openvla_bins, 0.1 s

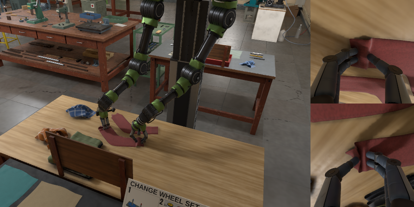R -347 155 1645, -2 86 52, 53 45 -72, 16, tips 0 -16 146, 12 18 147, -12 18 147. L -101 235 1531, -1 85 53, -100 -2 2, 21, tips 0 20 145, 12 -19 146, -12 -17 147. Base. Camera 1832, 3 -85 -53

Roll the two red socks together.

129 128 128 127 128 128 13 128 129 128 128 127 128 128 127 128 127 128 128 128 128 128 28 128 127 128 128 129 128 128 129 128 128 128 128
